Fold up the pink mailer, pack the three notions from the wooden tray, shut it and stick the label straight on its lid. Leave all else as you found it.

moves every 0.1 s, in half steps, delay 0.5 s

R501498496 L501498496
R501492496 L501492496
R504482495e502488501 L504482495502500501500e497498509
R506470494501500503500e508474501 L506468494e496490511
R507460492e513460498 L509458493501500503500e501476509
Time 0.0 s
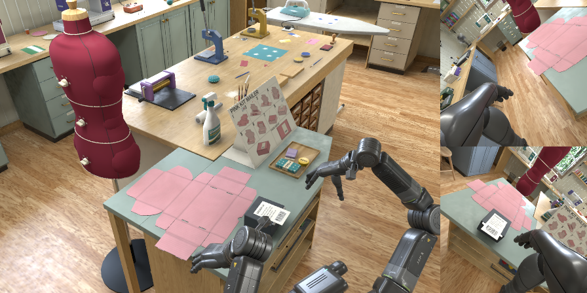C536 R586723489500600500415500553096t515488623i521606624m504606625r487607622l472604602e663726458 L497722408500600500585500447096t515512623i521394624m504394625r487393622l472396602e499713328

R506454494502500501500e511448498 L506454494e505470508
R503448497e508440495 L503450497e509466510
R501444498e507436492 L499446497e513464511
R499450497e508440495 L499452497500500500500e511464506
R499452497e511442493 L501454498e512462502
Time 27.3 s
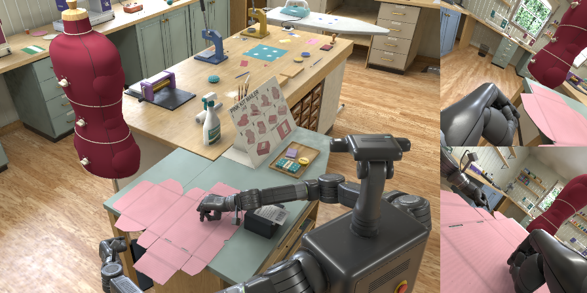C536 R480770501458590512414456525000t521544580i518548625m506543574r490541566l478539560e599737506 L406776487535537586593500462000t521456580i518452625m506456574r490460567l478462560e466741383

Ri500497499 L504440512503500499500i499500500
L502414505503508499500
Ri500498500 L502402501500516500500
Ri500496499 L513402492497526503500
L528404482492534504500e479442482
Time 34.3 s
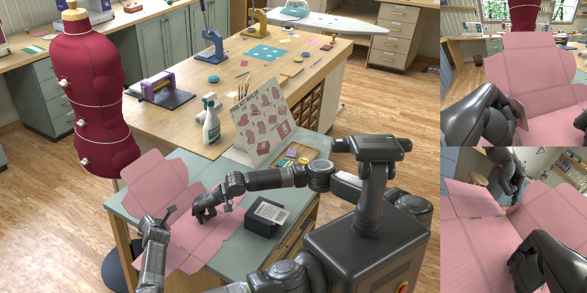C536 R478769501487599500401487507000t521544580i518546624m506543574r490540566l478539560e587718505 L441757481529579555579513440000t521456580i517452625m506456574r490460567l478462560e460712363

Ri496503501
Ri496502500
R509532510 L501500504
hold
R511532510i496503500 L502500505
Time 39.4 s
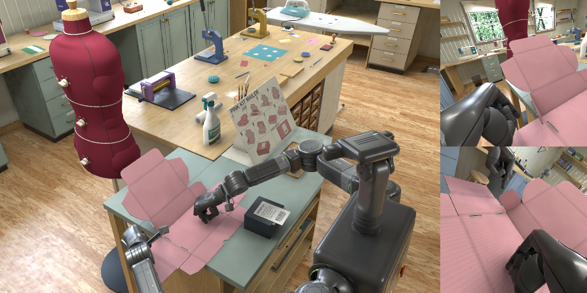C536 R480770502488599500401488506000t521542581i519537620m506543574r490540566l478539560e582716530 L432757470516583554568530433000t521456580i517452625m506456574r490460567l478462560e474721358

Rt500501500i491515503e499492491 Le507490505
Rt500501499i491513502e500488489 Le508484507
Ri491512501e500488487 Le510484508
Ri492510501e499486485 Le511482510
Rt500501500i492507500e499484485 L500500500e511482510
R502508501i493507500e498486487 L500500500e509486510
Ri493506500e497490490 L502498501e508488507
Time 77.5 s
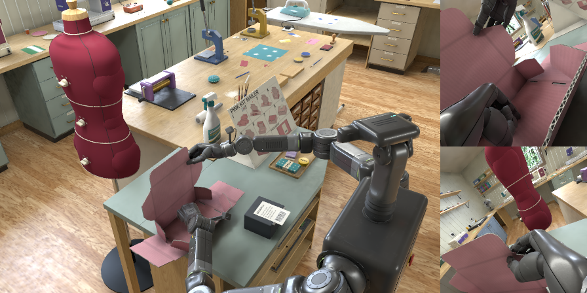C536 R468723530430536438433497574000t521549619i523560625m504561624r488562622l473565609e595705532 L469769501486593535535538414000t521456580i518454624m506457574r490460567l478462560e486730385

R474528465498492493500 L481518465496494499500 B500500485
R477528468498494493500 L482518468496494499500 B500500487
R479528471498494493500 L484516473496494499500i502510495 B500500488
R482526474 L487516476 B500500490
R484528479498496493500 L489516479497496501500i502509496 B500500492
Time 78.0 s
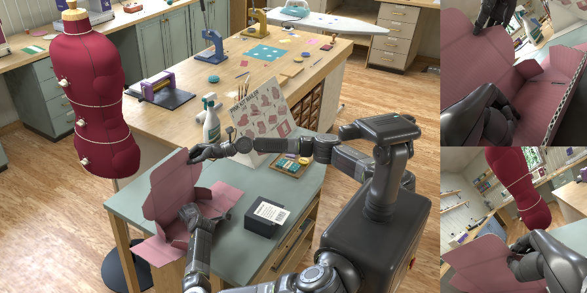C536 R468723530430535438433498574000t521549619i523560625m504561624r488562622l473565609e595708527 L469769501486593535535537414000t521456580i518455624m506457574r490460567l478462560e483731385

R487528483 L492518482i502511495e498498489 B500500494
R493526485 L495518485496498499500e496496492 B500500496
R496526488498498493500 L497516490i501509495 B500500497
Li501508496
Li501509496
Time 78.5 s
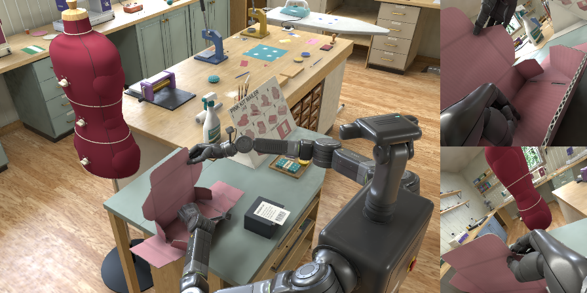C536 R468723530430536438433497574000t521549619i523560625m504561624r488562622l473565609e594709524 L469769502486593535535537414000t521456580i518455623m506457574r490460567l478462560e481731385

Li501508496
Li501510495
Li500509495
Li502511495
Li502511495
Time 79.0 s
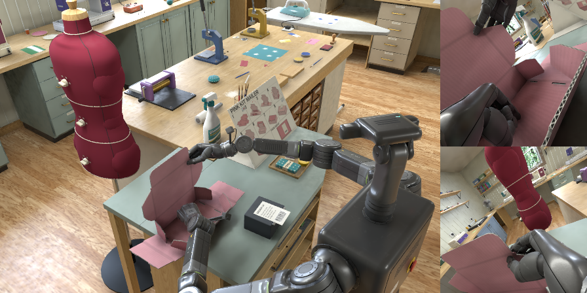C536 R468723530430536438433497574000t521549619i523560625m504561624r488562622l473565609e594709524 L469769501486593535535538414000t521456580i519455623m506457574r490460567l478462560e480730385

Li501510495
Li501506497
Li501505497
R497504501498500499500 L498500499500500500500
R496510501497498497500 Li500505497
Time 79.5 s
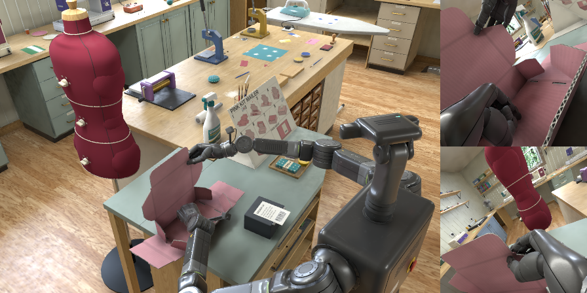C536 R468723530430536438433497574000t521549619i523560625m504561624r488562622l473565609e594709524 L470769501487593535535537414000t521456580i519458622m506457574r490460567l478462560e480730385

R496518501496498494500
R501524496498498493500 Li500501500
R505526493501498492500 Li499500500
R504526495
R501526496500500494500
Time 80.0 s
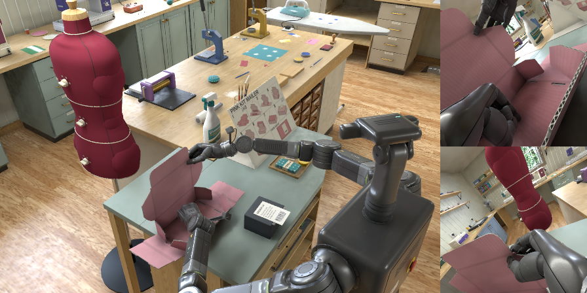C536 R467723530430535437433497574000t521549619i523560625m504561624r488562622l473564609e594710524 L469769502487593535535537414000t521456580i519462620m506457574r490460567l478462560e480730385

Li499500500
hold
L503490499i499499500
L505468498
L507440486505496498500i498495503
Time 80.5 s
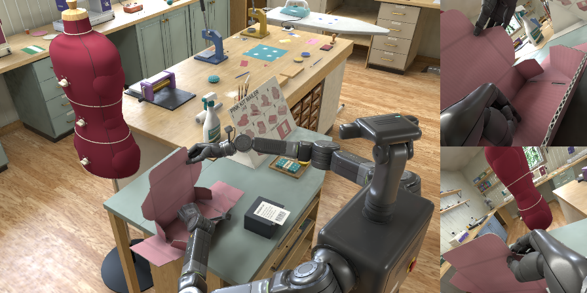C536 R467723530431536437432498573000t522549619i523560625m504561624r488562622l473564609e593710523 L469769501487593535535537414000t521456580i519461620m506457574r490460567l478462560e480730385

L509418463514486490500i498493504
L508414441521478484500i499494503
L501426420523476483500i499497501e498498418
L493444406523476485500e501496403
L484462396523474483500e510496391
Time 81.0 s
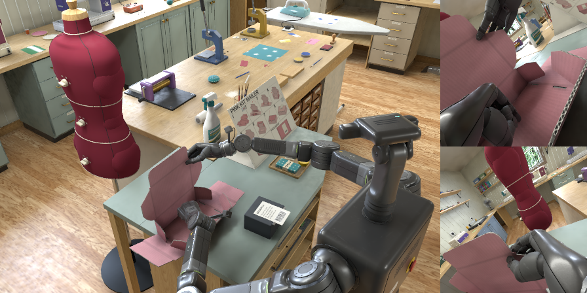C536 R467723531431536437432498574000t522549619i523560625m504561624r488562622l473564609e593710523 L470763500487592536537538415000t521456580i518459621m506457574r490460567l478462560e479728383

L481476393521474482500
L479480393523476483500
L476484389523476483500
L471490392523476483500
L461502397523474483500e535442398
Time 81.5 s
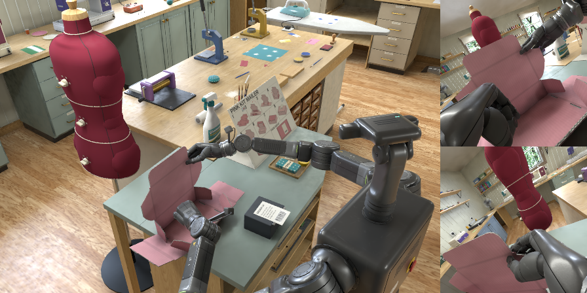C536 R467723531431536437432498574000t522550619i523560625m504561624r488562622l473564609e593710523 L470745478490585552560547435000t521456580i517454624m506457574r490460567l478462560e479728360

L449518407523476485500
L439530414523476485500
L437538416521476482500
L445532429519478483500
L460524447515484488500e514480478
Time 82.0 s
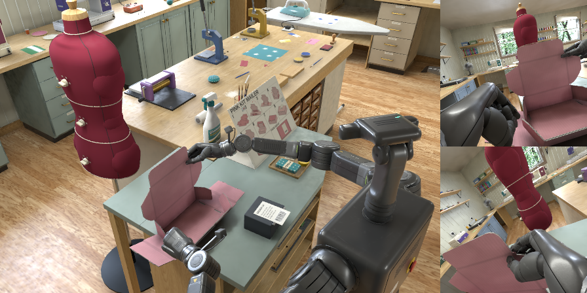C536 R467723530431536437432498574000t522550619i523560625m504561624r488562622l473564609e593710523 L462741449489573567580547462000t521456580i517454624m506457574r490460567l478462560e487718329

L475516468509490493500
hold
L498500499500498500500
hold
hold
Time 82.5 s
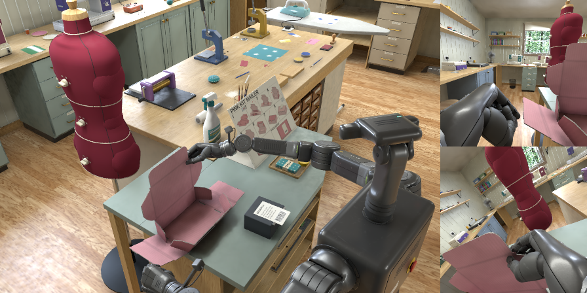C536 R467723530431536438432498574000t522550619i523560625m504561624r488562622l473564609e593710523 L447749429484562577591540487000t521456580i517454624m506457574r490460567l478462560e494709316

hold
hold
L501498504
hold
L501500504
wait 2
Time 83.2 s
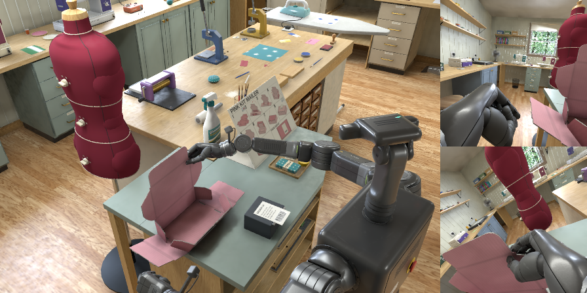C536 R467723530431536438432498574000t522550619i523560625m504561624r488562622l473564609e593710523 L445750427483561578592539490000t521456580i517454624m506457574r490460567l478462560e495708316

Li500498501
Lt500500506i499491503m500500503
Lt498507527i499480504m499499517r500502511l501501504
Lt496529542i501461503m498481540r499490538l501501522
Lt495548535i503454499m498450545r498462553l497478544
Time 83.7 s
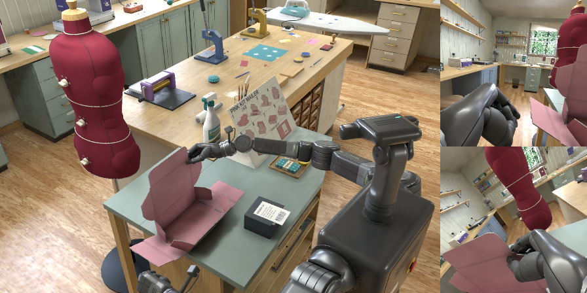C536 R467723530431536438432498574000t522550619i523560625m504561624r488562622l473564609e593710523 L445750428483561578592539490000t521456580i517454624m506457574r490460567l478462560e495709316

Lt496548516i504468498m499441531r498436540l493443540
Lt499527502i503480496m500457510r499444516l493441520
Lt500512498m500480500l497458497
Lt500505499r500489498l501485494
Ll501492496
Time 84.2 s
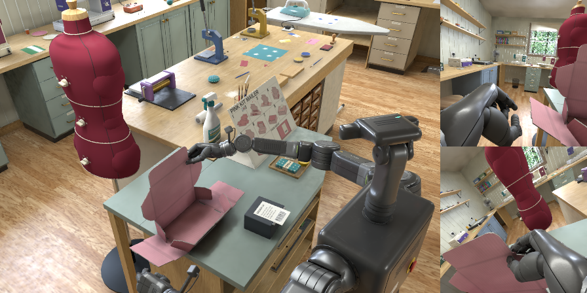C536 R467723530431536438432498574000t522550619i523560625m504561624r488562622l473564609e593710523 L445750428483561578592539490040t517482622i518414628m504438615r489450606l478461586e495709316

hold
hold
hold
hold
hold
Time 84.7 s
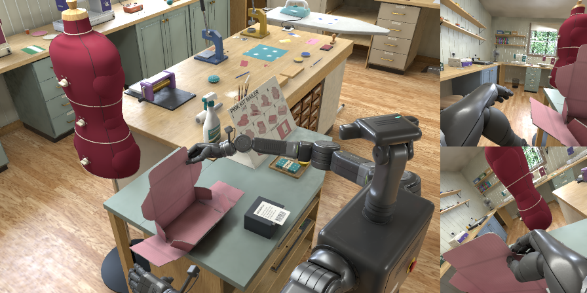C536 R467723530431536438432498574000t522550619i523560625m504561624r488562622l473564609e593710523 L445750428483561578592539490096t515512623i521395624m504394625r488393622l472398604e495709316

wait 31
L495530519517500489500t500493501i500505501m500503500r500503500l500502501
L491564537534500476500t500490501i500511501m500508500r500509500l500506503
L498582542540500472500i500512501m500512500r500512500l500508504
L510578538537500473500t500494500i500504500m500511500r500511500
L525554543523498483500t500495500i500503500m500505500r500505500l501505502
L536530553506498494500t500495501m500501500r500502500
L537510556497500501500t500487501i500507500m500502500r500501500
L536496553492500505500t499500500i500501500m500501500
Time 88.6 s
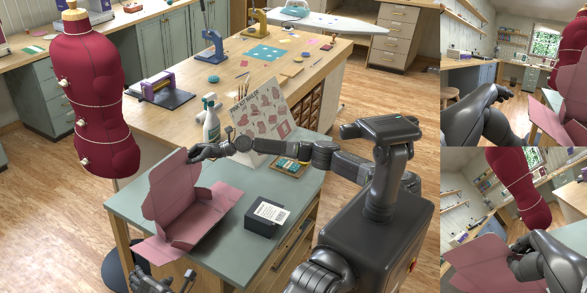C536 R467723530431536438432498574000t522550619i523560625m504561624r488562622l473564609e593710523 L444758433490549587595529495088t515504624i521403626m504399625r488399622l472400604e503732321

L531470543483500513500t500503500m500501500
L524452534474500520500
L518454526467500522500i501498500
L515464523464500523500
L515468523463500525500
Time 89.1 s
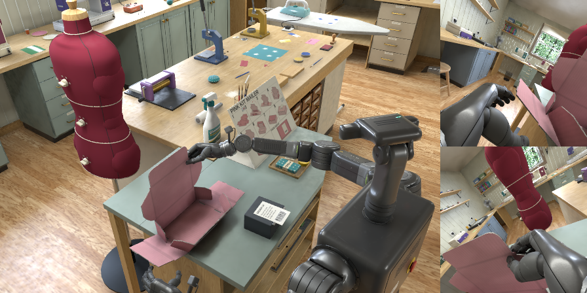C536 R467723530431536438432498574000t522550619i523560625m504561624r488562622l473564609e593710523 L452768446493539592598521498069t515493625i521411626m504408625r488407621l473406607e509747331

L519472524467500526500t500502500i500497500m500498500r500497500l500498499
L526478535480500527500
L533484544494498528500m500498500r500498500e508540548
R504526495 L534488546499500525500
R507526492 L529490544501504522500t500499500i500502500m500502500r500503500l500502501
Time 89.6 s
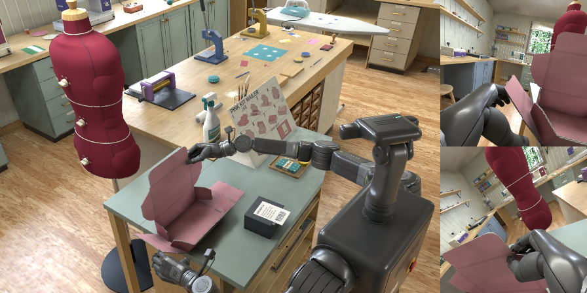C536 R467723530431536438432498574000t522550619i523560625m504561625r488562622l473564609e593710523 L458759453483560578592538491076t515499625i521408626m504408625r488408621l473406607e496738336

R507526492 L517492536500510519500t500497500i500501500m500501500
R507526492 L505494527500514517500t501493501i500503501m500502500r500505500l500504502
R506526494 L498498518503514516500t501493501i500503501m500502500
R505526493 L495502513505510517500r500503500l500503501
R504526495 L496502511504506518500t501496500
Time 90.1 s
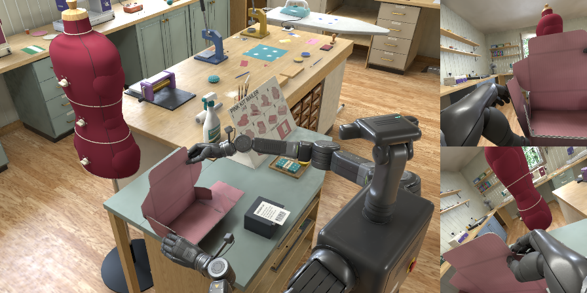C536 R468723530431536438432498574000t522550619i523560625m504561625r488562622l473564609e594710524 L465754463467563570580558486081t514501625i521405626m504406625r488405622l473405606e497746348

L497500514500508519500
L498500516488520517500
L501500520473534516500t501497500i501501499m500501500r500501500l500501501e448440492
L504500523457540512500i501502499m500502500e424408498
L504502525448538509500t500496500r500502500e418394515
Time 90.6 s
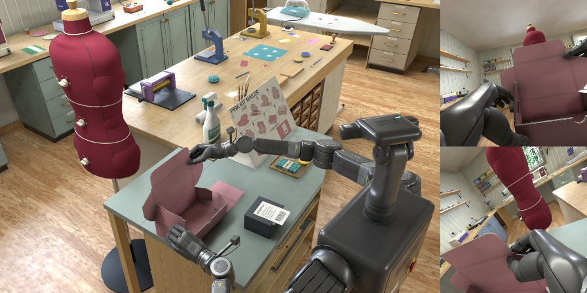C536 R469723529431536438432497574000t522549619i523560625m504561625r488562622l473564609e595709524 L466753468464556575568571479072t514496625i520409626m504409625r488411621l473410609e498748349

L504506523443530505500t500495500i501504500m500503500r500503500l500502500e425394532
L503510520441520504500r500503500l500503500e438404548
L502510518441512504500t500495500i501504501m500503500r500503500
L501510515444508503500t499494500i501503500m500503500r500503500l500502500
L504508508457502501500i501503500l500502500
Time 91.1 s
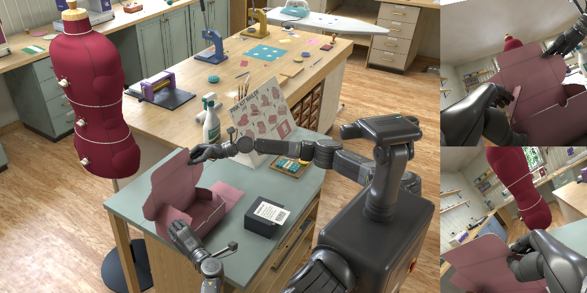C536 R469723529431536438432497574000t522549619i523560625m504561625r488562622l473565609e595709524 L467753472474568568548570448070t516495625i519409625m504410625r488412621l473410609e484731349

L506504500472496501500m500503500r500502500
L503504492482504502500t499497500m500502500r499500500l500499500
L497504486487520502500t499503500i500498500m501500500r500496500l500498500
L490504486490532498500t499507500i500495500m500498500r500493500l500494499
L484502492492542497500t499504499i500498500m500501500r500496500l500496500
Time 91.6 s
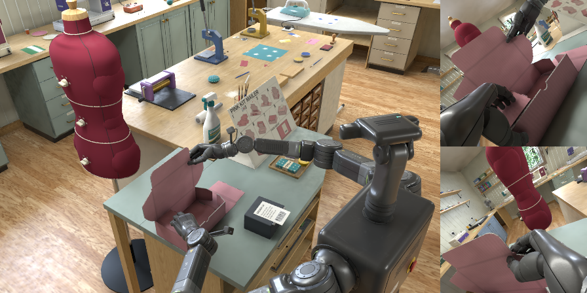C536 R469723529431536438432497574000t522549619i523560625m504561625r488562622l473564609e595709524 L468756476478593530536536414063t517492625i521414626m504413625r488416621l473414609e472712364

L483502500494544498500t500502499l501500500
L483504507496544499500l500500501
L483504513498542499500t500498500i500503500m500504500r500503500l500502500
L484502515498540499500t500494500i500502500m500501500
L487502519498540499500t500483499i500507500m500504500
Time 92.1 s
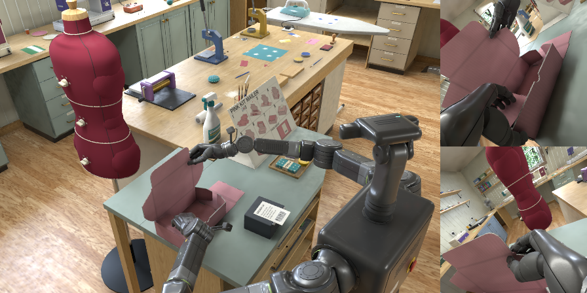C536 R469723529431536438432497574000t522549619i523560625m504561625r488562622l473564609e595709524 L467757473481596520521524405067t515493625i521412626m504411625r488412622l472411609e471705362

L489504517498544499500t501475497i500512499m500506500r500503500l500503500
L492506516497552501500t502468493i499517498m501511499r500506500l500505500
L494504517497552501500t501480496i499510499m500506499l500505500
L501502515500530500500t500489498i500505500m500504500r500506500l500506500
L505500515t497496500i501499501m500499501r500505500l500505500
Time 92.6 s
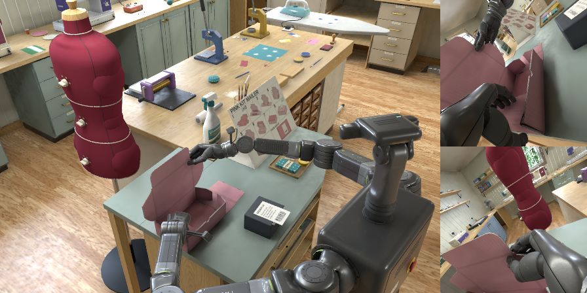C536 R469723529431536438432497574000t522549619i523560625m504561625r488562622l473564609e595709524 L463758475490597523482521404061t515490624i521415626m504414625r487415622l473412609e469701367

Lt495497500i501496501m500498501
L505500510500502500500t495498500
L504502508t497498500i500497500m500498500
Li500498500
Lt499497500
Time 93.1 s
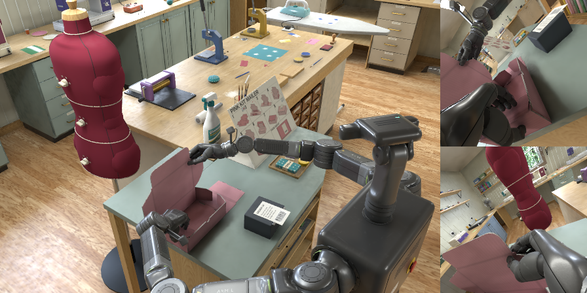C536 R469723529431536438432497574000t522549619i523560625m504561625r488562622l473564609e595709524 L461759477498597524450520416042t518481624i521425625m504423624r487422622l473420609e470706375

L492500504497510501500t500498500i500501500
L482502504494522504500t500499500i500501500m500503501r500499500l500499500
L475506510490518503500t501492499i500505499m500502500r500501500l500501500
L476512515485506501500t501492499
L485516512481500500500t501492499i500505499m500502499r500502500l500503500
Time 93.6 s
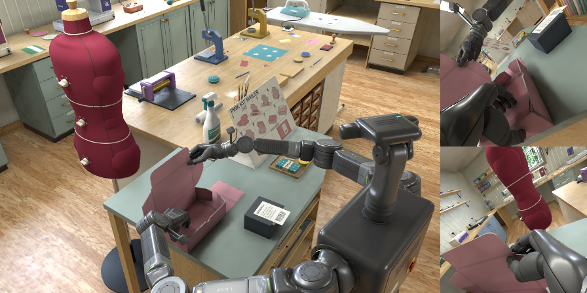C536 R469723529431536438432497574000t522549619i523560625m504561625r488562622l473564609e595709524 L461759478499597524449520416051t515486625i521420626m504420625r487424622l473422609e470707376

L493516508481498500500i499505500m500503500r500503500
L497514503483498500500t499495499m500502500l500502500
L497514501485500499500m500502500l500502500
L496512499487500495500t499495500i500503500m500502500r500502500l500502500
L496510499488500493500t500495500i500503500l500502500
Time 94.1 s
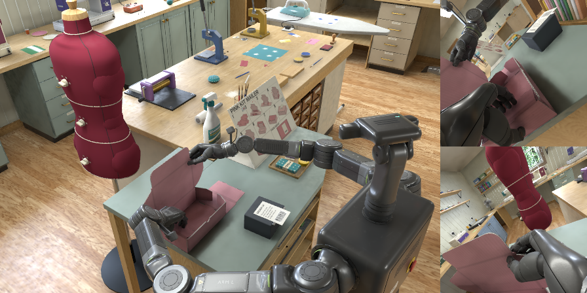C536 R469723529431536437432497574000t522549619i523560625m504561625r488562622l473564609e595709524 L456760480500599516440513421044t516481624i522422625m504422625r487425622l473423609e472706388

L497508497489500496500i500503500m500502500l500502500
L497508497491498497500t500495500i500504500m500502500l500503500
L496508494492496497500t500495499i500504500m500503500r500502500
L496506492494496498500t500495499i500505499m500503500l500502500
L496504492t500494499i500505499m500503500r500503499l500502500
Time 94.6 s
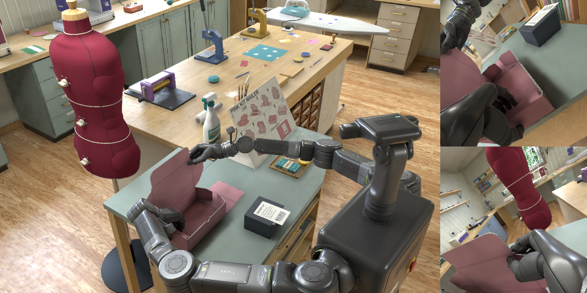C536 R469723529431536438432497574000t522549619i523560625m504561625r488562622l473564609e595709524 L455764480503600502441503420036t515477624i521426625m504425625r487428622l472426609e474706397

L496504494t501493499i500505500m500503500r500501500l500502500
L498502495t501493498i500505499m500503499r500501500l500502500
Lt501493498i500507499m500504499l500502500
Lt501492498i500509498m500505499r500502500l500502500
Lt501491498m500505499r500503499
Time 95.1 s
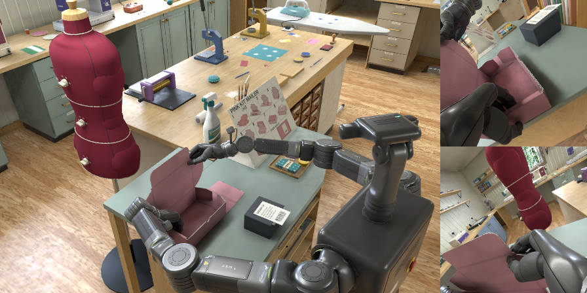C536 R469723529431536437432498574000t522549619i523560625m504561625r488562622l473564609e595709524 L454765479506600495442500418027t515471623i521430625m504428625r487430622l472430609e475706399

Lt501490497i500509498m500505499
Lt501488497i499510498m500506499l500501500
Lt501487496i499510498
Lt501486496i500511498l500502500
Lt502484495i500512497m500507498
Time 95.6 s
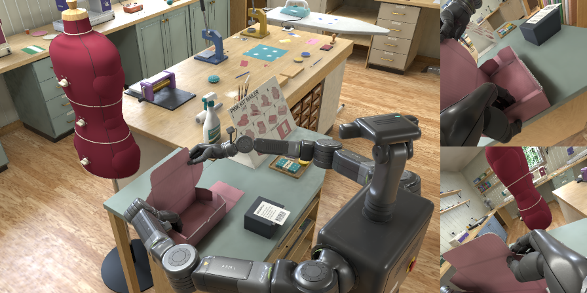C536 R469723529431536437432498574000t522549619i523560625m504561625r488562622l473564609e595709524 L454765479506600495442500418022t515468623i521432625m504430625r487431621l472433609e475706399

Lt502483495i500513497
Lt502482494i499513496
Lt502481493i499514496m501508498r501502500
L499502497t502480493
Lt502479492i500515496r500503500
Lt502478491i500515495m500508497
Lt503477491i500516495m500509497
Lt503476490r500504499
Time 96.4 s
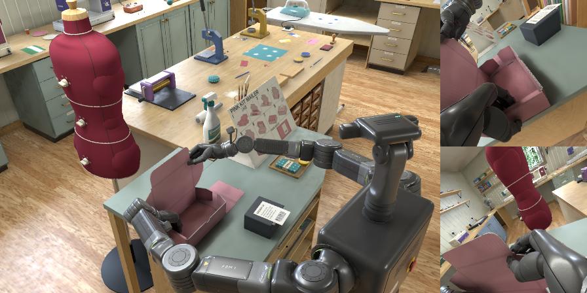C536 R469723529431536437432498574000t522549619i523560625m504561625r488562622l473564609e595709524 L454765478506600495442500418020t515467623i521433625m504431625r487431621l472435609e475706399

Lt503475490i499517495
Lt503473488i499518494m500510496l500502500
hold
Lt503471487i499518494m500510497
hold
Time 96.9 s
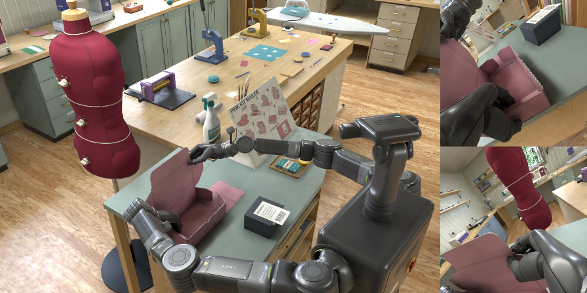C536 R469723529431536437432498574000t522549619i523560625m504561625r488562622l473564609e595709524 L454765478506600496442500418019t515467623i521434625m504432625r487432621l472435609e475706399

Lt503472487i499517494r500503500l500501500
Lt504472487i500517494m500507498l500502500
Lt503475488m500505499l500503500
R504524495 L508496507t503474487i499515494m500506498r500503500
R511512493499500497500 L516496508t503473486i499516494
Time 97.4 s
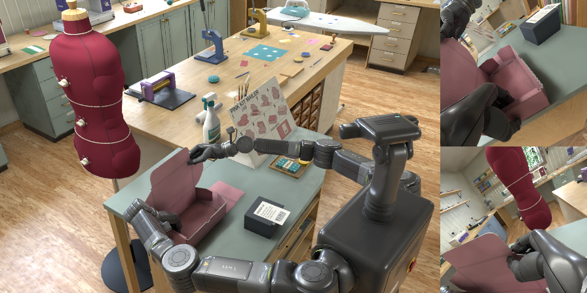C536 R469723529431536438432498574000t522549619i523560625m504561625r488562622l473564609e595709524 L453766478506600495442500418011t515463622i521438624m504437624r487435621l472437609e475706399

R520500490500502500500 L524496509503504499500t503471485i499517493m501507497r500503499l500502500
R531498490500504500500 L532496505r501503499
R538500488499504497500 L540496502500506500500
R541502485499504497500e537458522 L539496499500506500500l501502499
R540502485e534452519 L536496500
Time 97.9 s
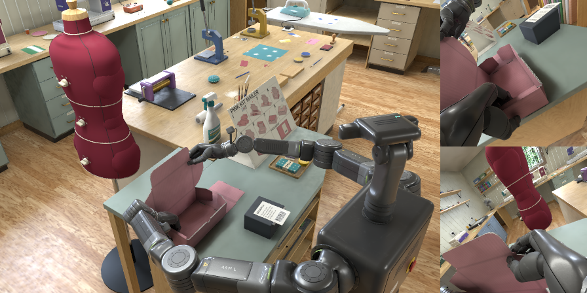C536 R469723529431536438432497574000t522549619i523560625m504561625r488562622l473564609e596709525 L453766477506600495443499418004t515460622i520442624m504441624r487439621l472440609e474706398

R533504486499502497500e528462512 L532496499503504499500
R524502487497502497500e519476507 L525496501
R515502488e509488503
R505504491e502496501 L508496503
hold
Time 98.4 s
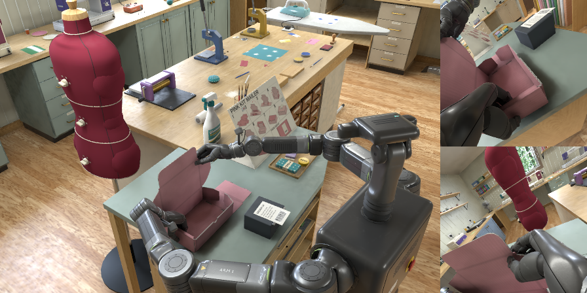C536 R478722528428536441436496576000t521550619i523560625m504561625r488562622l473564609e607700531 L461766477506600495440499420004t516460622i521442624m505441623r488441620l472441609e473706393

L505496504
R501498496500500500500
hold
hold
R501500496
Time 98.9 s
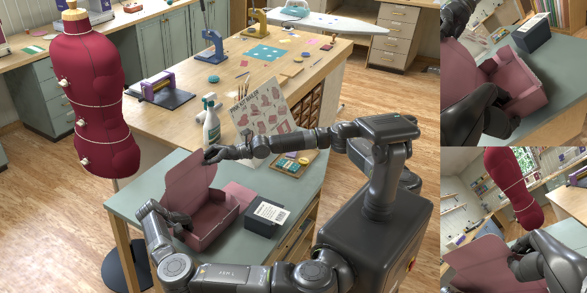C536 R482722527427535441436497577000t521549619i523560625m504561625r488562622l473565609e610696532 L464766477506600495438500421004t516460622i521442624m505441623r488441620l472441609e473706392

R503498497500500500500
hold
R501498496
hold
Rt501519489i498484493m500493497l499500500
Rt500509496i499493498m500497499r500498499l499500500 Li499516494m500508497l501501500
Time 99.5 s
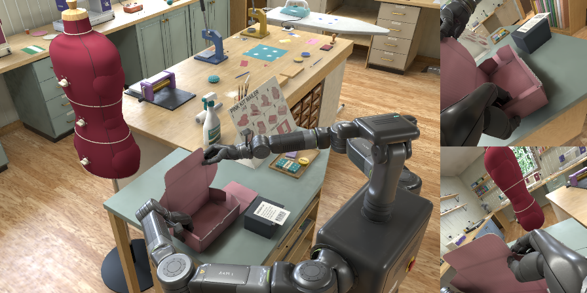C536 R482722528427535442436496577000t521549619i523560625m504561625r488562622l473564609e611696532 L464766477507600495438500421004t516460622i521442624m505441624r488441620l473441609e473706392

Rt500499500i500501500m500501500r500501500l500501500
Rr500501500
Rt500498500i500501500m500501500r500502500l500502500
Rt500498500i500502500m500502500r500502500l500503500
Rt500497500i500504500m500504500r500504500l500504500
Rt497486503i500504500m500505500l500506500
Rt495482504i499502500m500502500l500506500
Rt495486504l500505501 L503496499499500502500
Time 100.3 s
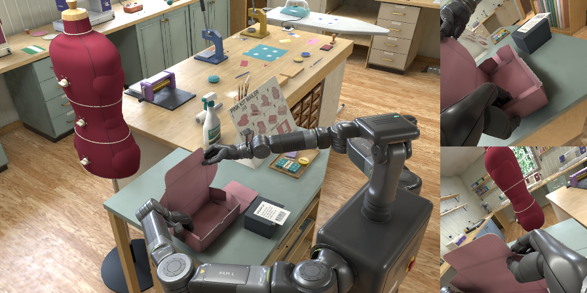C536 R483722528427535442436496577000t521547619i522562625m504563625r488564622l472566609e611696532 L465766477507600495438500421004t516460622i522442625m505441624r488441620l473441609e473706392

Rt497493502i499500500
Rt499497501 L501498498
Rl501499500 Lt502472485i498517492m500509495
hold
Rl500498500
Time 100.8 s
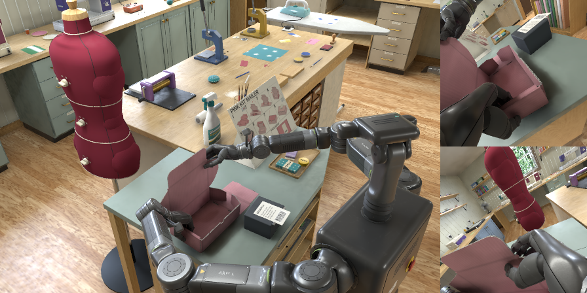C536 R482722527427535441436496577021t517530623i522566625m504567625r487568622l472574609e611696532 L465765477506600495438500421004t516460622i522442625m505441624r488440620l473441609e473706392

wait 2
Rl500499500
R501498498499500497500e501520498
Re499540496
R503498497e503552492
Re503552491
Re498554489
Re495554485
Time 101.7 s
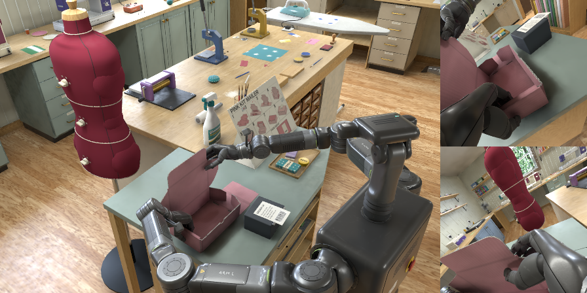C536 R482722528427536441436497577024t516527624i521566625m504567625r487568622l473573610e611698532 L465766477506600495438500421004t516460622i523442624m504441624r488440620l473441609e473706392

Re493552483
Re490552480
R501498498e487552476
Re485550476
Re484548473
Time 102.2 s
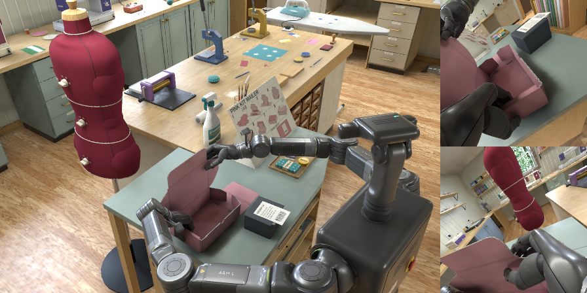C536 R482722527428536441436497577024t516527624i521566625m504567625r487568622l473572610e611712529 L465766477506600495438500421004t516460622i523442624m504441624r488440620l473441609e473706392

Re479548469
Re478546467 Lt502472486
R505500508498494499500e475536470
R511498534496476499500e468500488
R520496552494462498500t499498500i500502500m500502500r500502499l500502500e460468505
